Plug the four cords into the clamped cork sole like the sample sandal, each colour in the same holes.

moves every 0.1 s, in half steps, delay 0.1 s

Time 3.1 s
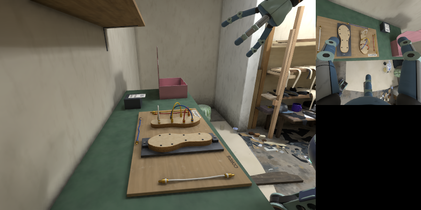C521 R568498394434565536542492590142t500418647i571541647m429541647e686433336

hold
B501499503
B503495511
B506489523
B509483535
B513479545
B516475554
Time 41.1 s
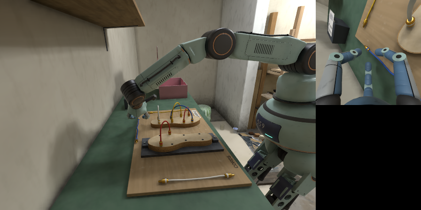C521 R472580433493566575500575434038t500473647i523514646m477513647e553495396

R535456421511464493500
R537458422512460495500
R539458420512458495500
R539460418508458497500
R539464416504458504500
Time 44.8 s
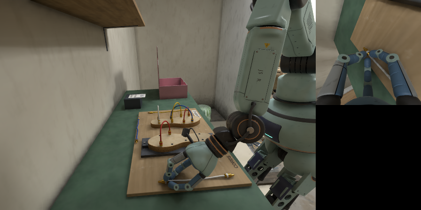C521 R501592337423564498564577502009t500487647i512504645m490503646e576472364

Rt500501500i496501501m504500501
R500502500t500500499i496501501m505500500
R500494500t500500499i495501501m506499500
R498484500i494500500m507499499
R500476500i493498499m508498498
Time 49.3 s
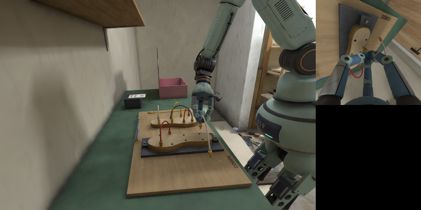C521 R537572389478575438487434426000t500492646i508501648m494501649e585446419

R498510500502500498500t500510494i480492487m521490486
Rt500511494i479491486m522490485
R500500500500500500500m522489485
Rt500507497i484494491m517492490
Rt500503499i488496494m513495493
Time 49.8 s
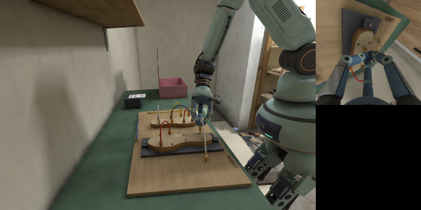C521 R536574390479576438486435425000t500493645i508501648m494501649e584447419

hold
Rt500505498i486495493m515494492
Rt500507497i485495492m516493491
Rt500508496i484494491m517492490
Rt500508496i483493490m518492489
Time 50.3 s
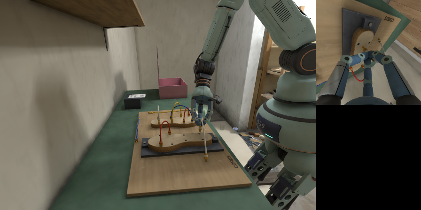C521 R536574390479576438486435425000t500492646i508502648m494501649e584447419

R500504504t500509495i482493489m520491488
R501506508498500500500t500510495i481492488m521490487
R499508510496500500500t500511494i480491487m522490486
R499508508i478491486m523489485
R500510504498500500500t500512493i477490485m523489484
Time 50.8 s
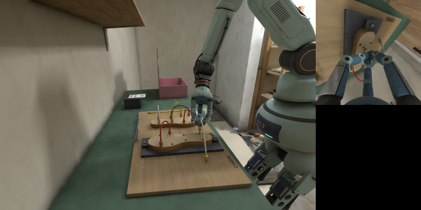C521 R536575391479575437486434427000t500493646i508501648m494501649e583448421

R500510502t500513493i476490484m524488483
R500510500t500513492i475489483m526488481
R500510500t500511494i479491486m522489485
Rt500506497i484494491m517493490
Rt500503499i488496494m513494493
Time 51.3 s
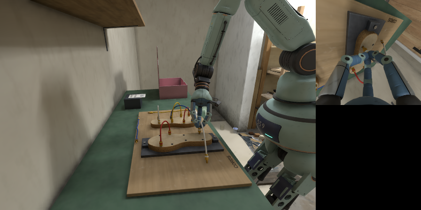C521 R536578392479574436486433427000t500493646i508501648m494501649e581450421

Rt500504498
R500502500i486495493m514494492
Rt500506497i485495492m516493491
Ri485494491m516493490
Rt500505498i487496493m514494492
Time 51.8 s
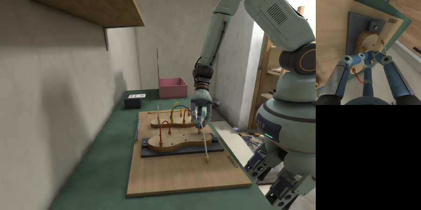C521 R536578392479574436486433427000t500492646i508502649m494501649e581450421

hold
hold
R500506500506500497500
R500512500510500497500t500505497i487495493
R500514498510500497500i487495493
R500516498508500497500
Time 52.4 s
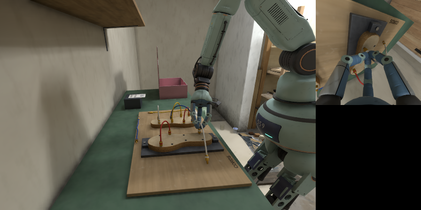C521 R536579392479577440485437424000t500493646i508503649m494502649e581450420

R500520500t500504498
R500520500
R500516500
hold
R498504496
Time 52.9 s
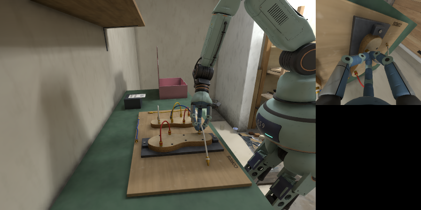C521 R537581392480578441485438423000t500494645i508505649m494505650e580451420

R500494496
R500492496
R500494498
Rt500505498i486494493m515493492
Rt500506497i485494492m516492491
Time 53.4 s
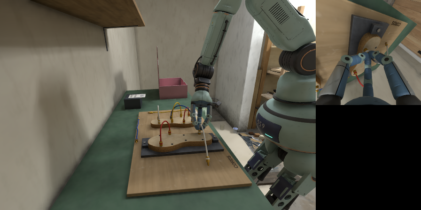C521 R536580392480579442484439422000t500492646i508502649m494502649e581449419

Rt500507497i484493491m517492490
Rt500508496i483493490m518491489
Ri482492489m519491488
Rt500509495i481492488m520490487
hold
R500500500t500503497i488496492m512495491
R500502500t500490500i503505496m496505496
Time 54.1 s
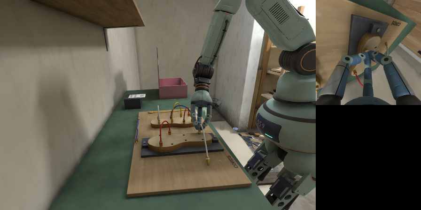C521 R536579392480579442484439422000t500493646i508502649m494501649e581449419

R500498502500502500500t500482501i514511498m485511497
R502492502500504500500t500482502i515512499m483512498
R506486501498510498500t500489501i515511500m485510500
R508482501498518496500i507504500m493504500
R510476495495534492500i502501500
